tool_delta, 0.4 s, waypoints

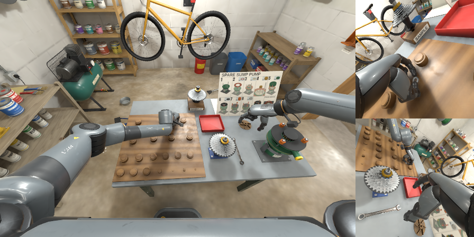R 357 499 377, 1 100 0, -80 1 61, 50, tips 16 1 124, 28 91 125, 6 44 75, -13 40 66. L -19 699 526, -1 100 0, -29 0 -96, 5, tips 17 -30 107, 25 -58 109, 6 -44 70, -13 -41 62. Base. Head 0 50. Camera 707, 0 77 64, 100 0 0

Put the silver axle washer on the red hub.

R500500500500500500499t500501500i500500500m500500500r500500500 L500500496500500500495t501496499i500504499m500500496r500499497 B500500500 E500500
